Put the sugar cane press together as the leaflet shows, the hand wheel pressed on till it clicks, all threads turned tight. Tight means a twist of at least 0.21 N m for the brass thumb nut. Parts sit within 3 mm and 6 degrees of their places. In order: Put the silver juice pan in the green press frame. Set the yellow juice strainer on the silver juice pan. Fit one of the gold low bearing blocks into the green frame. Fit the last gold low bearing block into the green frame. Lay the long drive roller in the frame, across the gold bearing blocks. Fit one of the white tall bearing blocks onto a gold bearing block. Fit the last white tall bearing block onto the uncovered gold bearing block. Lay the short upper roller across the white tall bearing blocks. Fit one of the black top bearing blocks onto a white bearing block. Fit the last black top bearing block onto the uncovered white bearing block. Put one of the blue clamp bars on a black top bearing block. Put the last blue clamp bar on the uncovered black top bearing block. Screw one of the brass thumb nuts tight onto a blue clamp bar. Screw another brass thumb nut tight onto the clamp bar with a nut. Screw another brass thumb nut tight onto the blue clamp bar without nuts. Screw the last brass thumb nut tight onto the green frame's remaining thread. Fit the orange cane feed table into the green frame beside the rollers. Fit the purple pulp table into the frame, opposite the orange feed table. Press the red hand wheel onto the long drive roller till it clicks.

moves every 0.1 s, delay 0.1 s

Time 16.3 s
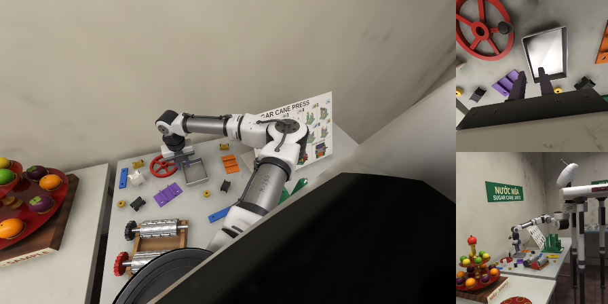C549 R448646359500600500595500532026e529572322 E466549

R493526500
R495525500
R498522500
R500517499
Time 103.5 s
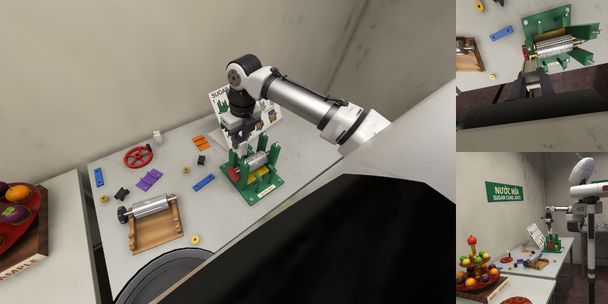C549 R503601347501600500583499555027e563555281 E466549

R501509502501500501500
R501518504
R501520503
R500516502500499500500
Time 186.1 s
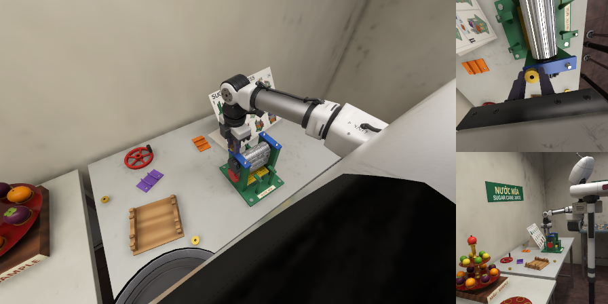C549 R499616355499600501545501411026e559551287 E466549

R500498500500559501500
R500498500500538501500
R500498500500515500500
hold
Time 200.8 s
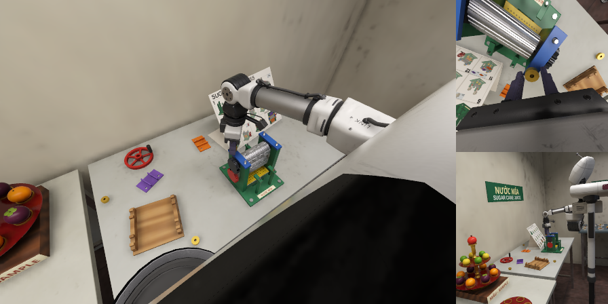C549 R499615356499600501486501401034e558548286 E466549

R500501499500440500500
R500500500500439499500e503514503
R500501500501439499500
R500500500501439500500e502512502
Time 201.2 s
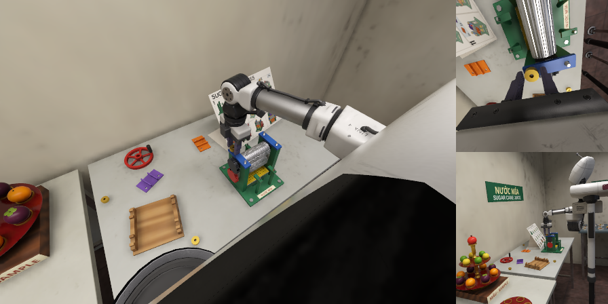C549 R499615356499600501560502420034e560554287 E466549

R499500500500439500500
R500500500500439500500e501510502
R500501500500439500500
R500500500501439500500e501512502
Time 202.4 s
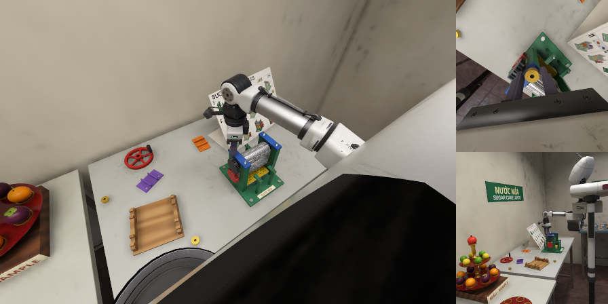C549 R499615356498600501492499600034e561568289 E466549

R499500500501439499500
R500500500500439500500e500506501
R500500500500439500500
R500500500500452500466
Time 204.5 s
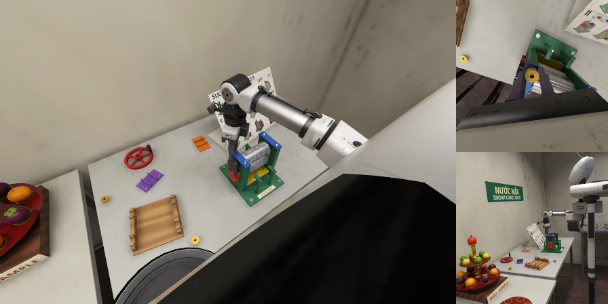C549 R499615356499600502544499590026e561565289 E466549

R500500499499558501500
R500500499499559501500e499488498
R500500499499559501500
R500500499499558501500e499489498
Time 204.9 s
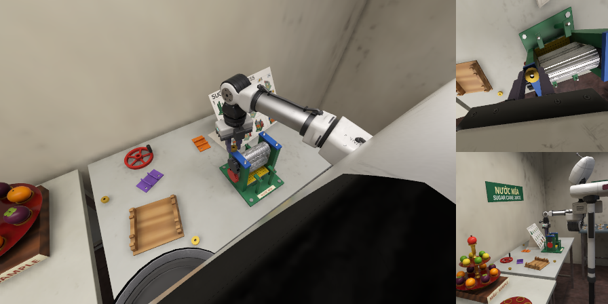C549 R499615356499600502596500529026e561561288 E466549

R499500499499558501500
R499500499499558501500e498489499
R499500499499558502500
R499500499499558502500e498487497
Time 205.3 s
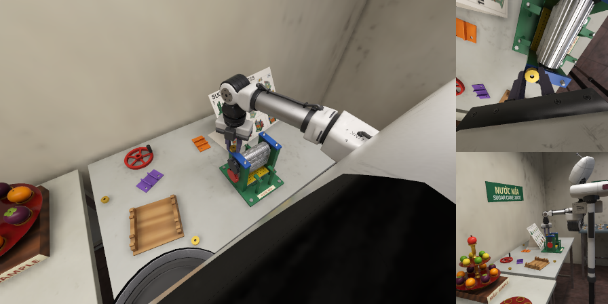C549 R499616356500600502587501450026e560556288 E466549

R499500499500554501500
R499500499500546501500
R499500499500537501500e498491498
R499500500500529501500
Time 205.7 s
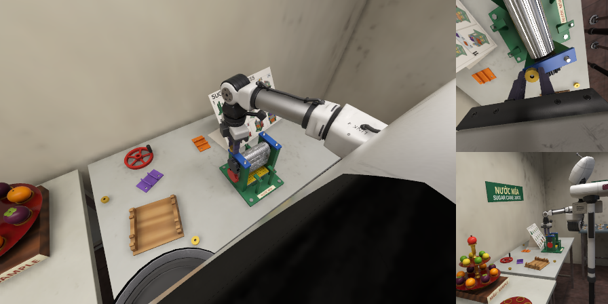C549 R499616356499600501530502405026e559552287 E466549

R499500500500523500500
R499500500500518500500
R500500500500512500500
hold
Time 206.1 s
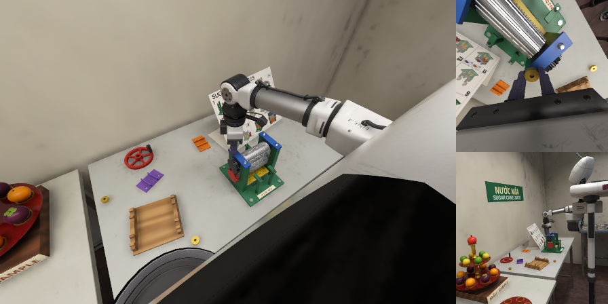C549 R499616356499600501498501400027e558549287 E466549

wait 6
R501500500500501500510
hold
hold
hold
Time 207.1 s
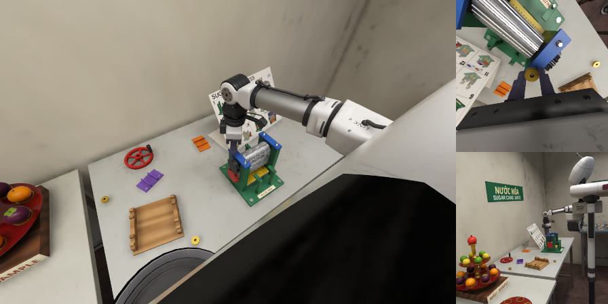C549 R499616356499600501494501400027e559549287 E466549

hold
hold
hold
hold
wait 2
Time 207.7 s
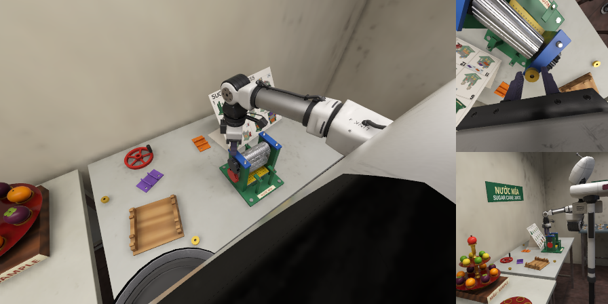C549 R499616356499600501493501400037e558549286 E466549

R499501500
hold
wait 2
R499487500
R495477499500498500506
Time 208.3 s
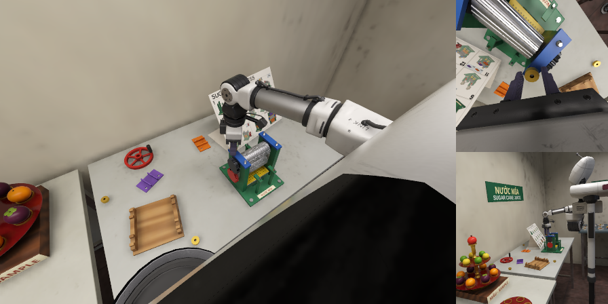C549 R499616356499600501493501400037e558549287 E466549

R475482495500488500500e491490509
R454498491500477500500e485497522
R439511489500466500500e479507534
R436517488500459500500e475512538
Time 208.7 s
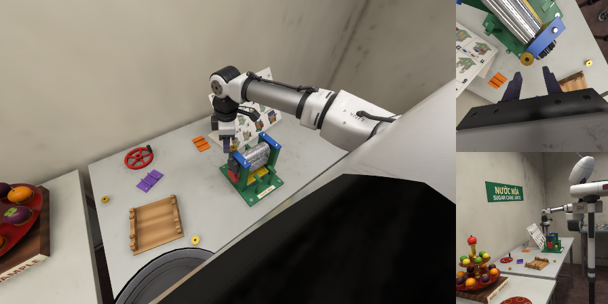C549 R489610354499600501509501400043e555546291 E466549

R436519488500453500500e471516541
R436518488500450500500e467516541
R437519488500447500500e463517540
R438519488500445500500e459517538
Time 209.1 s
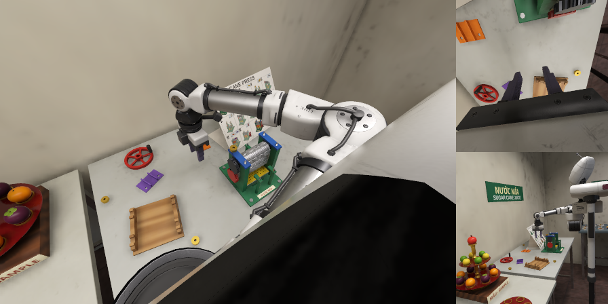C549 R463617349499600501566501425043e544552307 E466549

R439518488500444500500e457518535
R440517488500443500500e453516532
R441518488500443500500e449517529
R441518489500443500500e449516525
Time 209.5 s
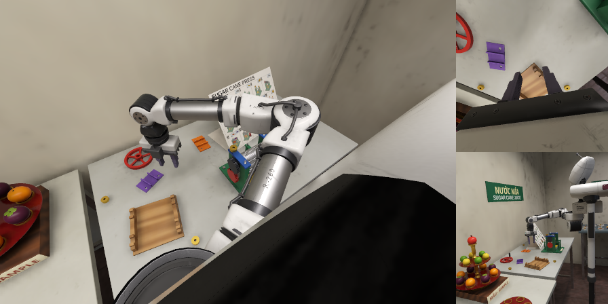C549 R438625344500600500600500494043e526559322 E466549

R440518489500444500500e445518522
R439518489500444500500e443517518
R438518488500445501500e440518514
R437519487499446501500e439517509
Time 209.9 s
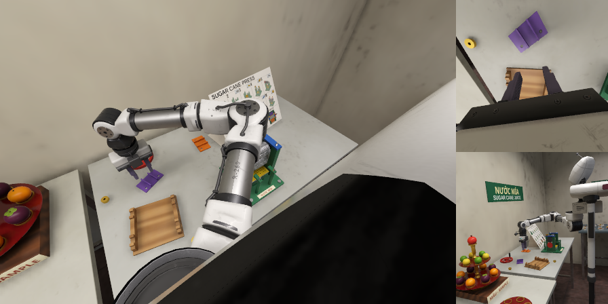C549 R414632340500600500574500568043e503566332 E466549

R437519488500450500500e436514504
R437519488500454500500e436513499
R441517489500461501500e441513496
R447515490500468501500e448514493
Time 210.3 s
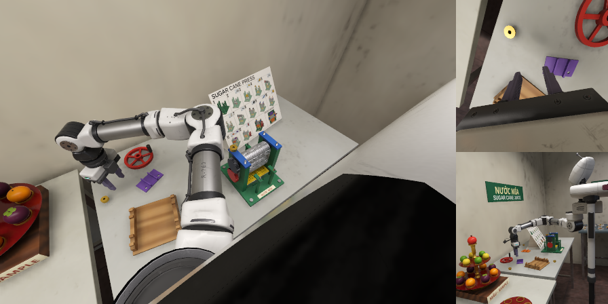C549 R388639335500600500511500599043e478571334 E466549

R460511493500478501500e461509493
R474509495500487500500
R487503499
hold
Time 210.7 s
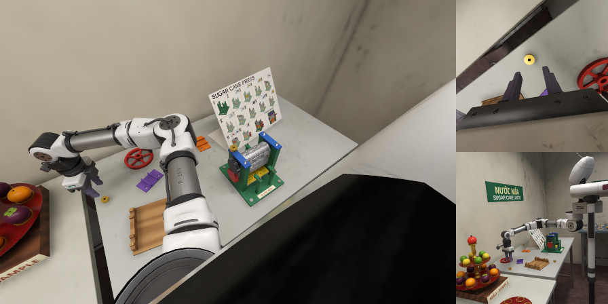C549 R370645332500600499477501597043e460576331 E466549

R500500500500500501500
hold
hold
hold
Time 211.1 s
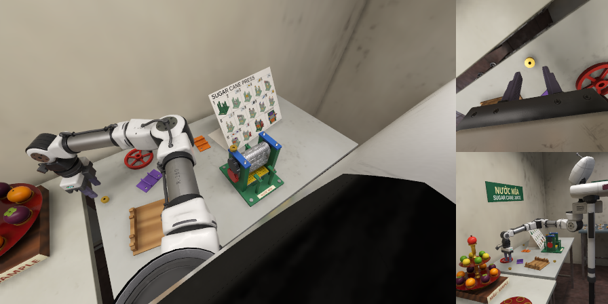C549 R369645332500600500476500597043e459577331 E466549

hold
R500506499501495500500
R500514497501491500500
R500525496500490499500
R500532496500492499500e496514498
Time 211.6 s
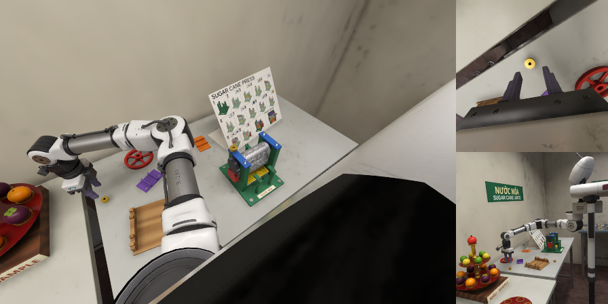C549 R369648332500600501470499595043e459578331 E466549

R500531498500495500500e496514498
R501524499e499511499
R501517500
R500513500
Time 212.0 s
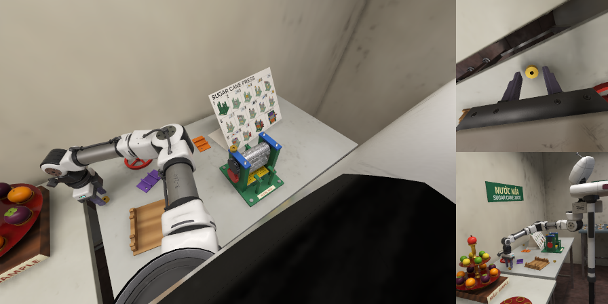C549 R369660331500600500463500593043e458584330 E466549

R500507501
hold
R500500500
R500500500500500500460
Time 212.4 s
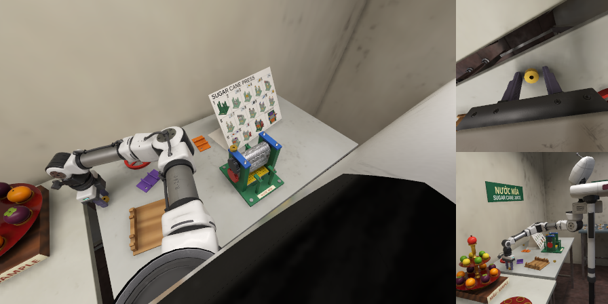C549 R369663331500600500463500593043e458585330 E466549

R500500500500500500460
R500500500500500500460
R500500500500500500460
hold
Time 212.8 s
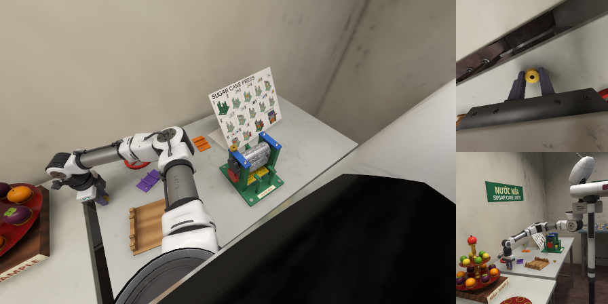C549 R369663331500600500463500593026e458585330 E466549

R500500500
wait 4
R500490500
R500477500
R500460500e501479502
R499449500e502472503
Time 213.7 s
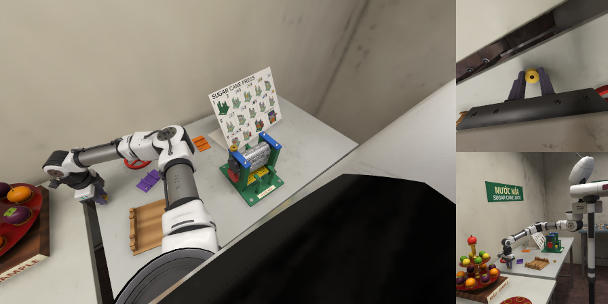C549 R369659331500600500463500593026e458584330 E466549

R499442500
R500442500e501470500
R499439501e502469499
R500441500e500471498
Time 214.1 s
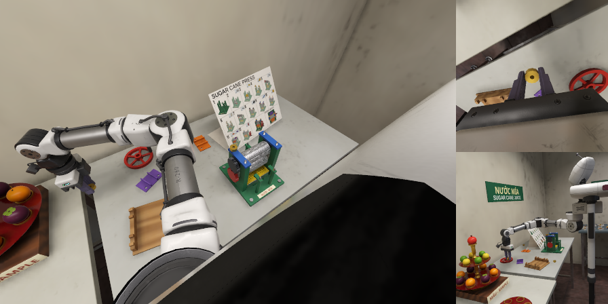C549 R369636330500600500463499593026e460571331 E466549

R500444500e500474497
R500450501e499476496
R499462500e499482496
R499475500e499487497
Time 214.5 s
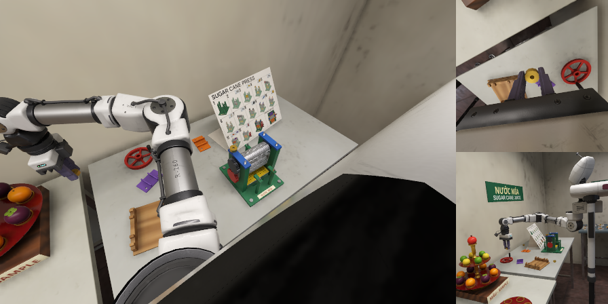C549 R369614331500600501463499593026e460561330 E466549

R499488500
hold
hold
hold
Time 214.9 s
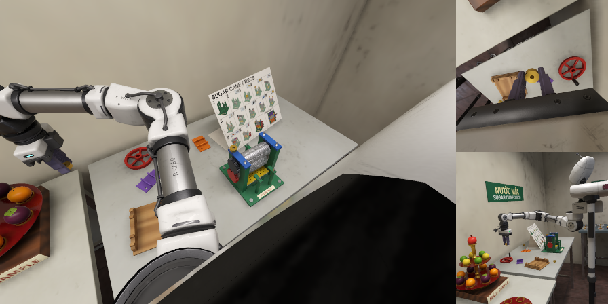C549 R369607331500600500463500593026e459558329 E466549

hold
B499500499
B492498490
B480497475
B466495457
B455494443
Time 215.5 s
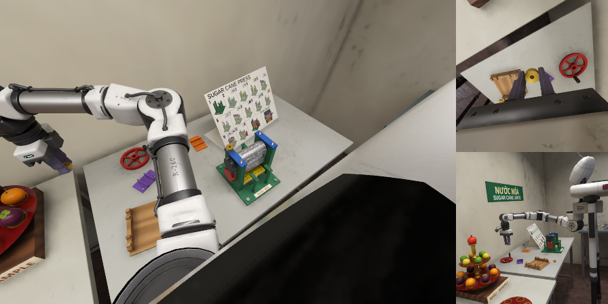C549 R369608330501600500463500593026e460558329 E466549

R502498499 B448494436
B448494435
B453495441
B462495452
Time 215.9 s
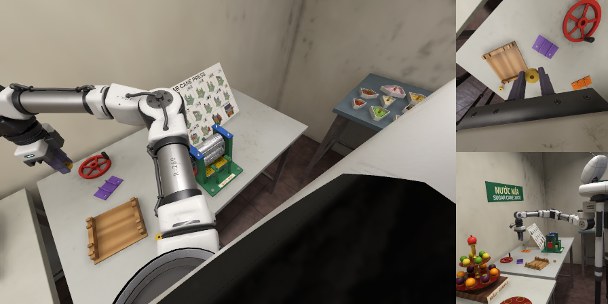C549 R369607331500600500463500593026e459558329 E466549

B475497469
B490499487
hold
hold
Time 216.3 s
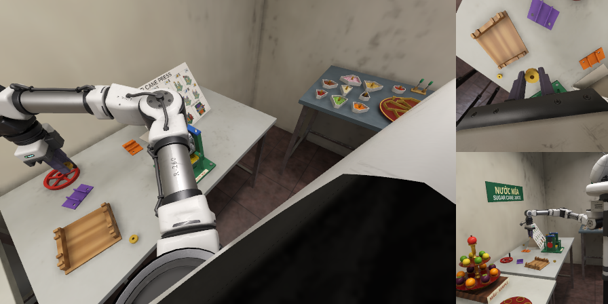C549 R369607331499600501463499593026e459558330 E466549

hold
hold
hold
hold
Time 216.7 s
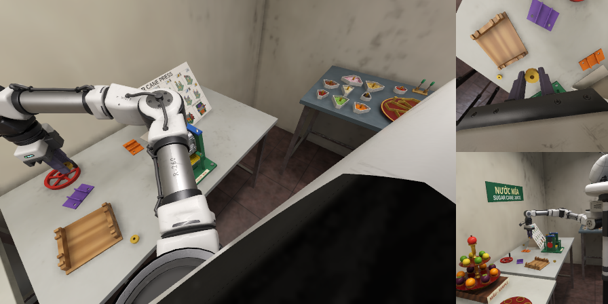C549 R369607331500600500463500593026e459558329 E466549

hold
hold
R511500503500495500500
R524501508500487500500
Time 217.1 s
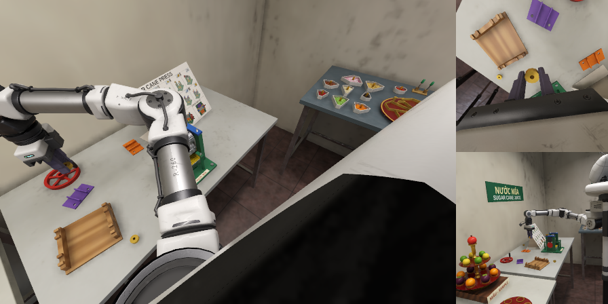C549 R369607331500600500463500593026e459558329 E466549

R542501514499474500500
R554501518499462500500e553506510
R560501521499452500500e560506507
R561501521499446500500e560507503
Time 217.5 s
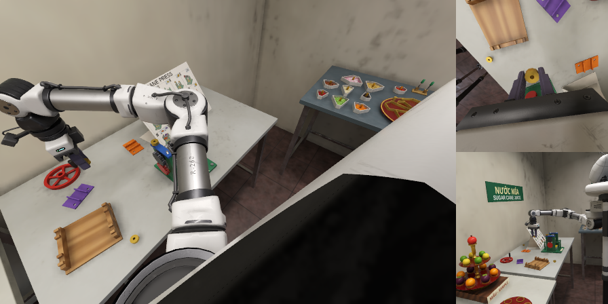C549 R384608335500600500434499575026e474560333 E466549

R560502520499442500500e556512500
R560502519499441500500e556512496
R561502519499442499500e553514493
R561502520499444499500e554513489
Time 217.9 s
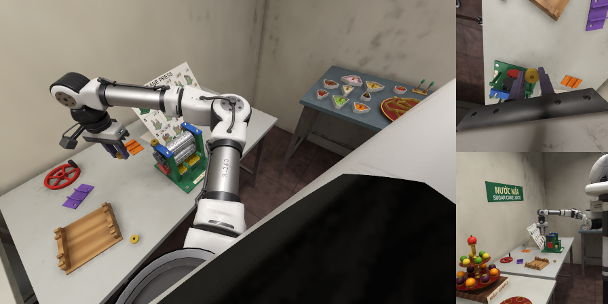C549 R409609343499600500400499507026e498564332 E466549

R557501519499452500500e550507486
R551502517499462500500e543494484
R539501513500474500500e532491486
R526500509500484500500e521495490
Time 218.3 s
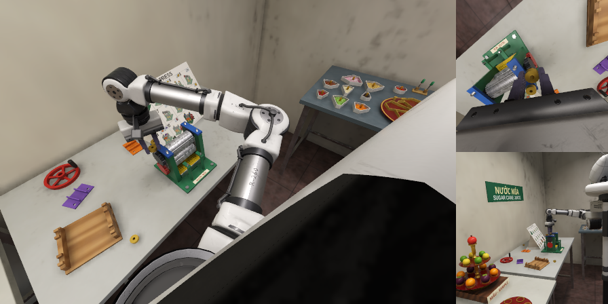C549 R432609351500600500418499443026e519566327 E466549

R513500504500493500500
hold
hold
R500500500
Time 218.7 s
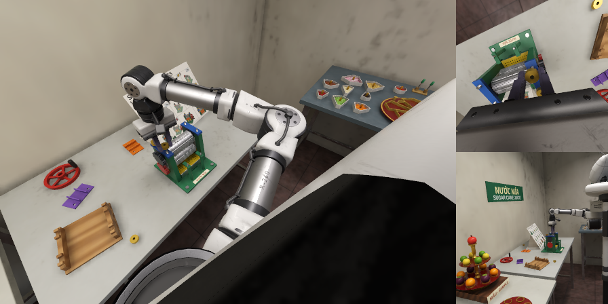C549 R440609353500600500427500432026e524565324 E466549

hold
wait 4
R499500500
hold
hold
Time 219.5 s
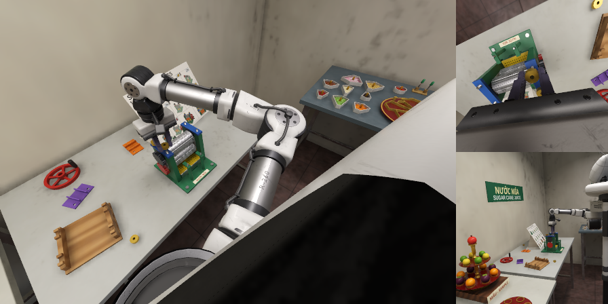C549 R439610353500600500427500432026e524565324 E466549

hold
R499505500
R499510500501499501500
R499511500
R500508501
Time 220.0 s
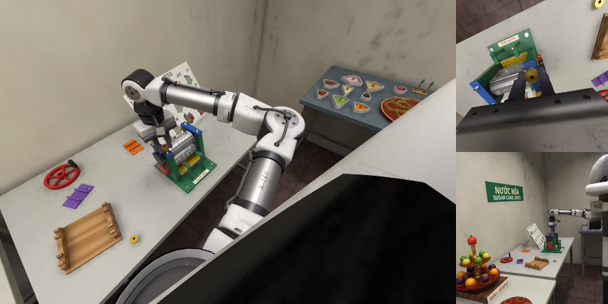C549 R439612353499600501427500431026e524566324 E466549

R500506500
R500506500
R499506500
hold
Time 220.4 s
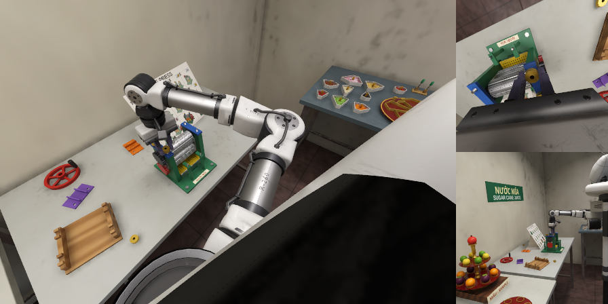C549 R439615353499600501428500431026e525568324 E466549

hold
R498501501500524500500e500497500
R499501500500549501500e500492499
R499501500500562501500
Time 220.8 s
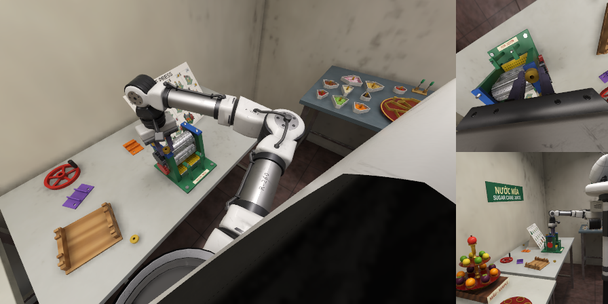C549 R439615353499600501415500447026e525568324 E466549

R499501500500562500500e500492499
R499501500500562500500
R499501500500563500500e499490499
R499501500500563500500
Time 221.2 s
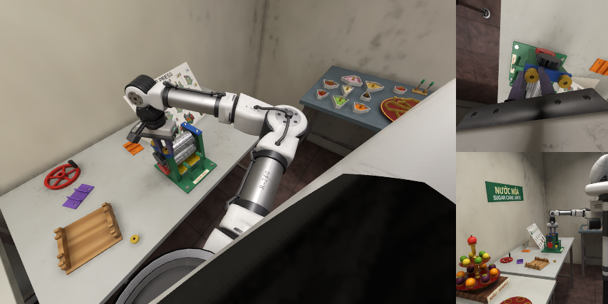C549 R439615353499600501405499531026e525565324 E466549

R499501500500562500500e500489498
R499501500500562500500
R499501500500562500500e499487498
R499501500500562500500
